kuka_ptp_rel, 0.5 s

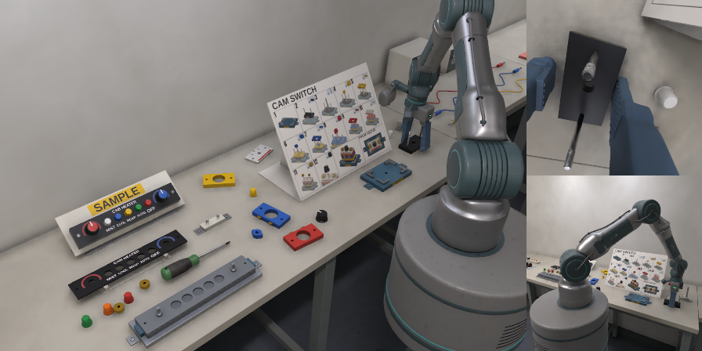R joints 34 50 94 4 33 41, 535 -324 14, 5 1 -100, 98 20 5, 62. Torso joints 169. Base. Camera -496 857 956, 69 -41 -59, -51 -86 0

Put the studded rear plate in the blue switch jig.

PTP_REL {A1 0.04, A2 0.26, A3 -0.12, A4 0.06, A5 -0.04, A6 -0.08}
GRIP(42.0)
